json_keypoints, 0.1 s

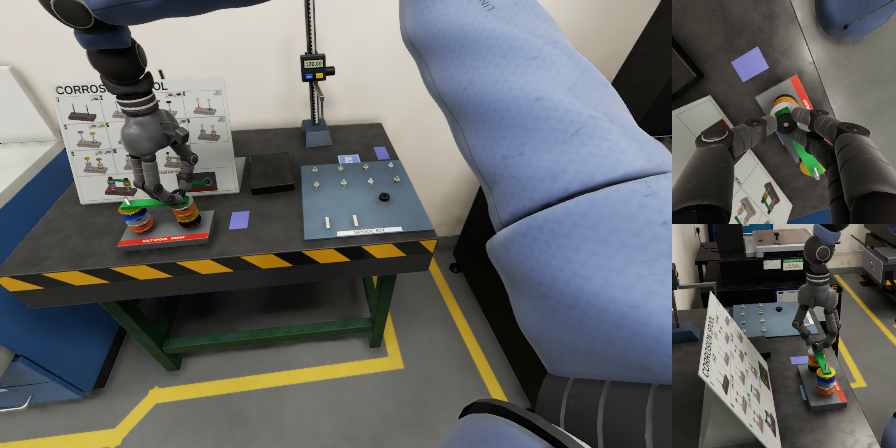R 756 87 127, 0 0 -100, -69 72 0, 16, tips 0 -20 176, 15 19 177, -15 18 177. Base. Camera 132 -34 531, 67 -27 -69, -38 -93 0
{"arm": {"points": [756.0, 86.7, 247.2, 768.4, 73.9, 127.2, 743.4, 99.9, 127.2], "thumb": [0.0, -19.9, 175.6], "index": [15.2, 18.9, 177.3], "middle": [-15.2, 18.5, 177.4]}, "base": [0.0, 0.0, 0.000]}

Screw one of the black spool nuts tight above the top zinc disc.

{"arm": {"points": [756.6, 86.9, 247.0, 760.0, 77.2, 127.0, 752.9, 97.3, 127.0], "thumb": [0.0, -11.4, 172.2], "index": [15.2, 10.1, 174.3], "middle": [-15.2, 9.3, 174.4]}}
